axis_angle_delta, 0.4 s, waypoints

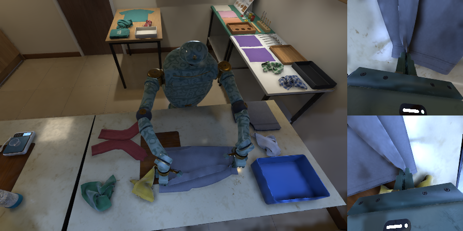R 749 -282 41, 24 -6 -97, 95 -21 25, 3. L 722 151 41, 13 -2 -99, -97 22 -13, 3. Base. Camera 994 -267 981, -60 10 -79, 18 98 -1

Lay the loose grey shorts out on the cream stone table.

right position: 1.0 -0.3 -1.5; rotation: -0.33 -0.93 -0.18 0.6; gripper: 0.0
left position: 0.5 -0.1 -0.9; rotation: -0.01 -1.00 0.05 0.4; gripper: 0.0
base: -0.1 0.0 0.0
